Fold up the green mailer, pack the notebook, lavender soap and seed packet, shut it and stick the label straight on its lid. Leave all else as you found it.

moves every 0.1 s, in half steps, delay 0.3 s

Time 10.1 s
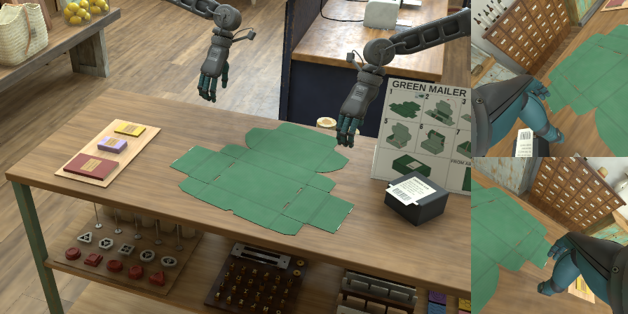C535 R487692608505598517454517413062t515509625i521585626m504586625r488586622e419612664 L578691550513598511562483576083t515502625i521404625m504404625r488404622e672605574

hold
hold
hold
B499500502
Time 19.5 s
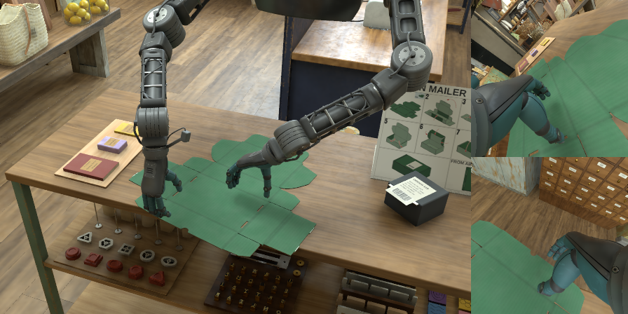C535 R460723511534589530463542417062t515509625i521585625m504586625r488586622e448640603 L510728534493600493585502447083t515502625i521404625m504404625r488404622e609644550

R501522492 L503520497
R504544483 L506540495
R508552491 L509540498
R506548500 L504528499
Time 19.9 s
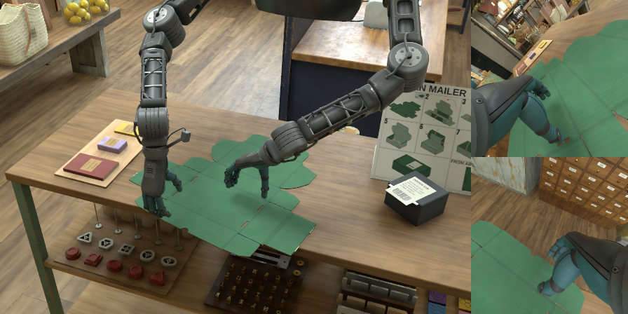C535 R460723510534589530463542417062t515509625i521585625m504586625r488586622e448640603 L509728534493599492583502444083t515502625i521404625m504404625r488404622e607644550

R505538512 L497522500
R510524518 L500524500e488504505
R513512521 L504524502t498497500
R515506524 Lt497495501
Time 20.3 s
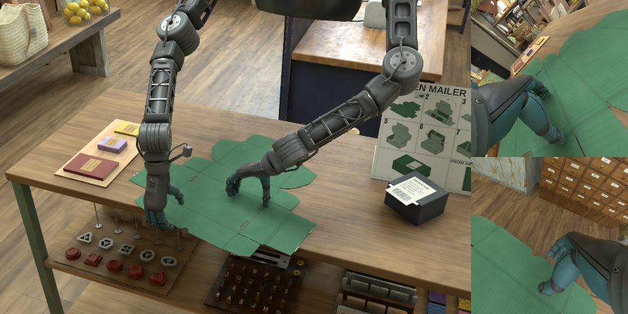C535 R462734509534589530463542417062t515509625i521585625m504586625r488586622e458643598 L510735533493599493583502444085t516504624i521404625m504404625r488404622e605648553

R511504519 Lt496494500i499501500
Lt496494501
Ri500494500 Lt496493501m499500500
R504500505 Lt495492501
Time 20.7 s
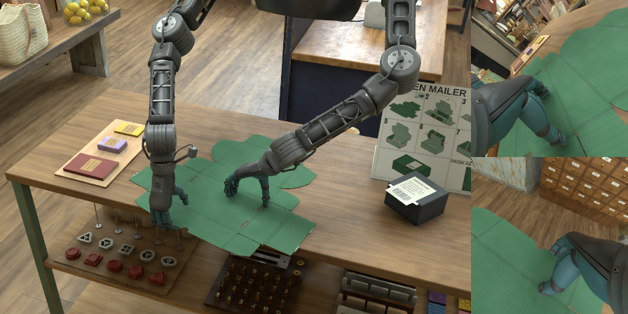C535 R464736513534589529463541417064t515509625i521589625m504586625r488586622e454646602 L509736533494599492583501445087t517506624i522403625m504404625r488404622e604647552

Ri500493501 Li499502501
Ri500492501 Lt495491501i499502501
R504498505t500504500i500495501m500494500r500494500 Lt494490501
R505476509t500510500i500498500m500488500r500489500 Li498503500
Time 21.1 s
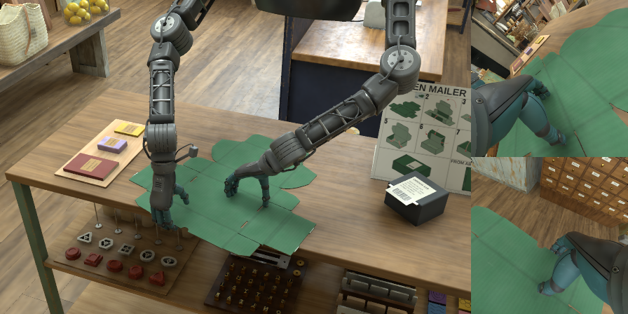C535 R464736513534589529463541417064t515509625i521590625m504586625r488586622e453646603 L509736533494600492583501445088t517506624i521403625m504404625r488404622e604647552

R509450513t500511500i500499500e453478520 L507524502t494490501i498504500
R514440517t501504500i500494501m500501500r500499500 Lt494489501
R521440521t501512498i500488500m500501499r500502500 Li499504501
R528448532t502523494i500481499m500496498 Lt493488501m500500501
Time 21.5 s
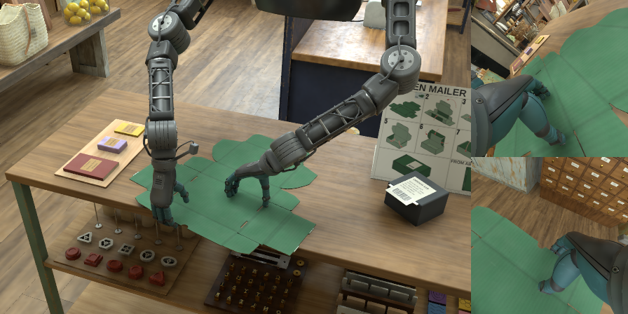C535 R465733514534589529462541417056t515514625i521590625m504580625r487580622e451645604 L509736533494600492583501445087t516505624i521402625m504404625r488404622e604647552

R533458540t502526493i500479499m500492498r500498499 Lt493487502
R538476549t502524491i500476496m501485497r501495499 L506528500i501503501
R539490554t501513496i500479497m501485498 Lt493486501m499500501
R539504554t498476506i501497500m500499501r500495500 Lt493486501
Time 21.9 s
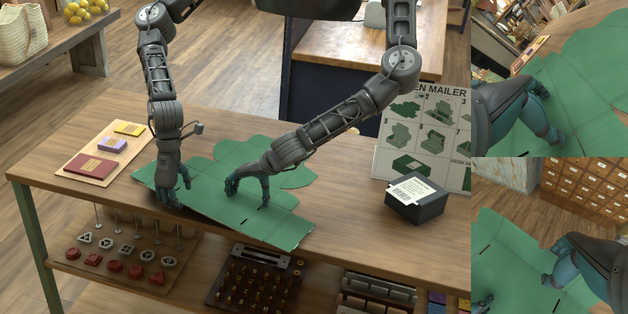C535 R468721519533590529462541417034t516532622i521582625m504580625r487581622e440641610 L509735533493599492583501445086t516505624i520404625m504404624r488404622e604647552

R538514552m500505502e483502526 Lt497493501i499503500m499502500
R532528549i501507502m499508503 Lt499490502i499505501m500503500
R526538541i500504501 Lt500485502i499508501m500505500
R520544533 Lt499486501m500503500
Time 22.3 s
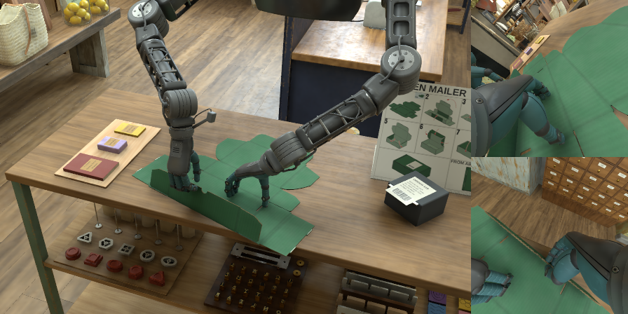C535 R476720530533590529462541417018t516537621i521570625m504570624r488576621e434641617 L509735533494600492583501445086t515504624i522403626m504404625r488404622e604647552

R515540524502500499500i500500499m500502501 Lt499486501
R514536525
Ri500499500m500506504 Lt496488501m500499500
Lt496491501i498505500m500498500
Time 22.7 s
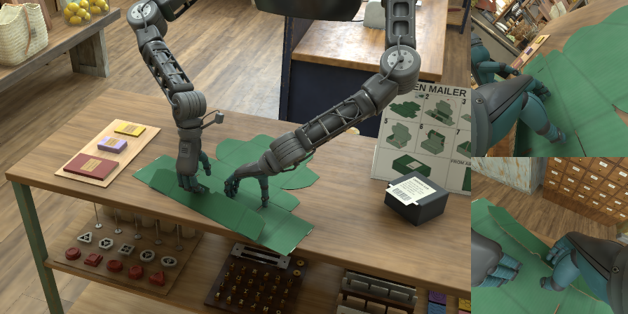C535 R479725535533590528462540416039t515519624i521575626m504572623r487574621e433642621 L509735532494600492583501445083t519504625i523404626m504408625r488404622e604647552

Rm500507505 Lt496493501i498504500
R514530525m500508505 Lt496494501i498503500m500498500
Rm500509506 Lt496495500i498502500
R514536525m500510506 Lt496496500i498501500
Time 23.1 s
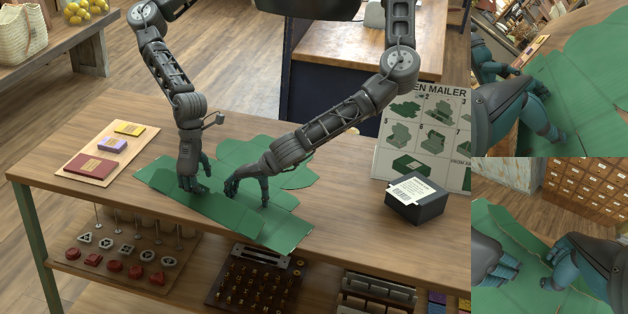C535 R479725535533591527462538416039t515519624i521574625m504571623r487574621e433643621 L509735532494600492583501445084t519504624i523404625m504407625r488404622e603647552

R514544525m500511506 Lm500499500
R515548527m500513507
R512548526m500516507
R515548529i499504501m500519508
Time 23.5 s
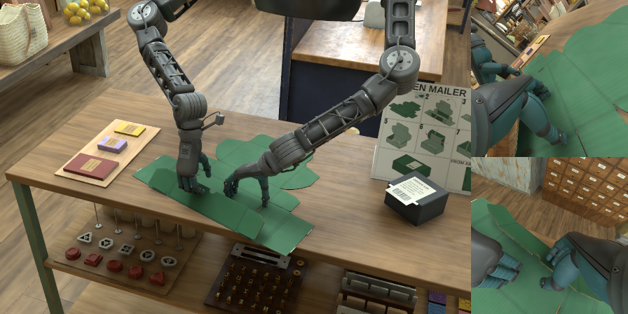C535 R479726534533591526462538416036t515519624i521573625m504569623r487574621e433643621 L509735532494600492583501444085t519505624i522405625m504406625r488404622e603648552

Ri499506501m500522508 Li499500500
Ri499508501m500525508
Ri499509502m500526508 Lt495496501
Ri500508502m500528508
Ri500505501m500530508
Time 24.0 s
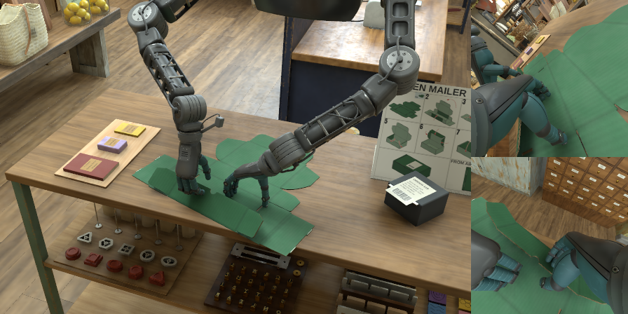C535 R479727534533591526462538416032t515519624i521569624m504564622r487574621e434644621 L508735532494600492583501444086t520505624i522404625m504405625r488404622e603648552

Rm500531507
Ri501504500m500532507
R515546532m500533506
R515548532i501503501m499530506
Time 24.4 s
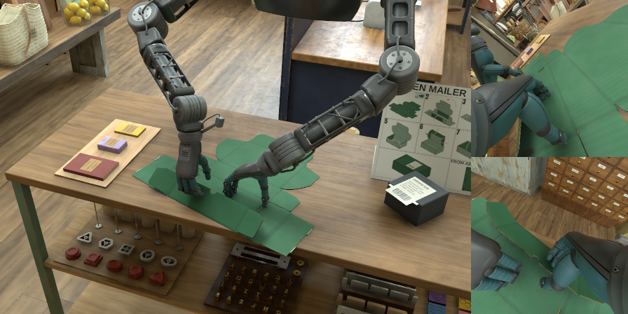C535 R479727534532591526462538416036t515519624i520575626m504564622r487574621e434644621 L508735532494600492583501445086t520506624i522404625m504405625r488404622e603648552

R516552531
R518554532m499514503
R519554537m500489500
Rm500481499
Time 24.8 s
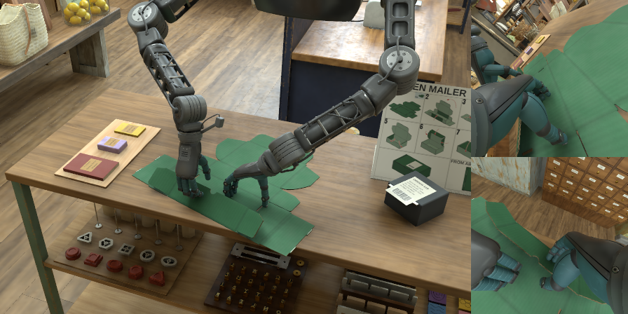C535 R479727534532591525462537415045t515519624i521574625m504583625r487574621e434644621 L508735532494600492583501445086t520506624i522404625m504405625r488404622e603648552

Ri500510503m500480498
Ri500512503m500481498
Ri501514503m501479497
Ri501515503m501478495
